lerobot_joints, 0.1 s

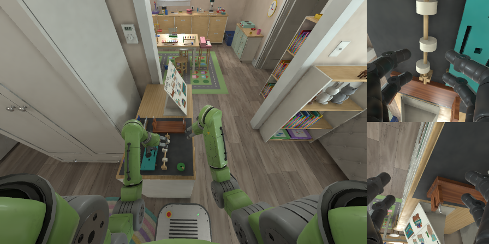R joints -15 5 23 106 121 150 22, 525 -76 148, 31 13 -94, -38 93 0, 100, tips 18 -58 147, 18 58 147, -18 58 147, -18 -58 147. L joints 3 -19 39 104 74 -142 -27, 458 138 106, 23 -28 -93, -1 96 -29, 45, tips 18 31 147, 18 -30 147, -18 -30 147, -18 30 147. Torso joints 737. Base. Camera 120 -9 758, 62 2 -78, 2 -100 -1
{"right_j1.pos": -15.2, "right_j2.pos": 4.7, "right_j3.pos": 22.5, "right_j4.pos": 106.4, "right_j5.pos": 120.5, "right_j6.pos": 150.0, "right_j7.pos": 22.5, "right_grip.pos": 79, "right_thumb_x.pos": 18.4, "right_thumb_y.pos": -57.9, "right_thumb_z.pos": 146.5, "right_index_x.pos": 18.4, "right_index_y.pos": 58.1, "right_index_z.pos": 146.8, "right_middle_x.pos": -18.4, "right_middle_y.pos": 58.1, "right_middle_z.pos": 146.8, "right_ring_x.pos": -18.4, "right_ring_y.pos": -58.1, "right_ring_z.pos": 146.8, "left_j1.pos": 3.4, "left_j2.pos": -18.7, "left_j3.pos": 39.2, "left_j4.pos": 103.8, "left_j5.pos": 74.1, "left_j6.pos": -142.4, "left_j7.pos": -26.8, "left_grip.pos": 36, "left_thumb_x.pos": 18.4, "left_thumb_y.pos": 30.8, "left_thumb_z.pos": 146.8, "left_index_x.pos": 18.4, "left_index_y.pos": -30.4, "left_index_z.pos": 146.5, "left_middle_x.pos": -18.4, "left_middle_y.pos": -30.4, "left_middle_z.pos": 146.5, "left_ring_x.pos": -18.4, "left_ring_y.pos": 30.3, "left_ring_z.pos": 146.5, "t1.pos": 737.1, "forward.pos": 0.0, "left.pos": 0.0, "turn_left.pos": 0.0}

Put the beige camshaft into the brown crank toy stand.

{"right_j1.pos": -15.2, "right_j2.pos": 4.8, "right_j3.pos": 22.4, "right_j4.pos": 106.4, "right_j5.pos": 120.6, "right_j6.pos": 149.9, "right_j7.pos": 22.6, "right_grip.pos": 79, "right_thumb_x.pos": 18.4, "right_thumb_y.pos": -58.4, "right_thumb_z.pos": 146.4, "right_index_x.pos": 18.4, "right_index_y.pos": 58.0, "right_index_z.pos": 146.7, "right_middle_x.pos": -18.4, "right_middle_y.pos": 58.0, "right_middle_z.pos": 146.7, "right_ring_x.pos": -18.4, "right_ring_y.pos": -57.9, "right_ring_z.pos": 146.7, "left_j1.pos": 3.2, "left_j2.pos": -18.4, "left_j3.pos": 38.7, "left_j4.pos": 103.7, "left_j5.pos": 73.6, "left_j6.pos": -141.8, "left_j7.pos": -27.2, "left_grip.pos": 36, "left_thumb_x.pos": 18.4, "left_thumb_y.pos": 31.0, "left_thumb_z.pos": 146.8, "left_index_x.pos": 18.4, "left_index_y.pos": -30.7, "left_index_z.pos": 146.6, "left_middle_x.pos": -18.4, "left_middle_y.pos": -30.7, "left_middle_z.pos": 146.6, "left_ring_x.pos": -18.4, "left_ring_y.pos": 30.7, "left_ring_z.pos": 146.6, "t1.pos": 737.1, "forward.pos": -0.2, "left.pos": 0.1, "turn_left.pos": 0.0}
